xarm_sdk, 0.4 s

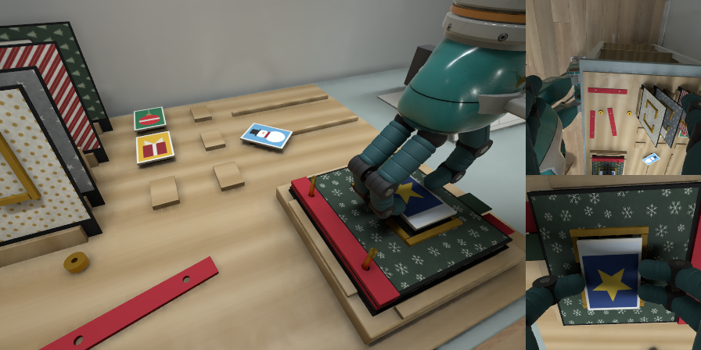R 294 -235 56, -1 0 -100, 0 100 0, 44, tips 0 -33 130, 12 29 131, -12 29 130. L 289 343 354, 1 0 -100, 100 0 1, 126, tips 0 75 145, 12 -74 147, -12 -74 147. Base. Head -22 42. Camera 186 -31 244, 69 -28 -67, -37 -93 0
right.set_servo_cartesian([293.7, -234.6, 55.9, -179.9, -0.8, -179.8])
right.set_gripper_position(299)
right.move_thumb(0.0, -32.9, 130.4)
right.move_index(11.5, 28.6, 130.7)
right.move_middle(-11.5, 28.6, 130.5)
left.set_servo_cartesian([289.2, 342.7, 353.8, 179.5, -0.1, 90.2])
left.set_gripper_position(850)
left.move_thumb(0.0, 75.1, 145.4)
left.move_index(11.5, -74.0, 146.6)
left.move_middle(-11.5, -74.0, 146.6)
base.move(0.0, 0.0, 0.0)
head.move(-22.0, 42.1)

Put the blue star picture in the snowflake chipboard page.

right.set_servo_cartesian([294.0, -235.0, 45.1, -179.9, -0.7, -179.8])
right.set_gripper_position(197)
right.move_thumb(0.0, -28.8, 128.7)
right.move_index(11.5, 25.5, 129.8)
right.move_middle(-11.5, 25.5, 129.6)
left.set_servo_cartesian([289.1, 342.6, 353.9, 179.5, -0.1, 90.2])
head.move(-21.9, 42.0)
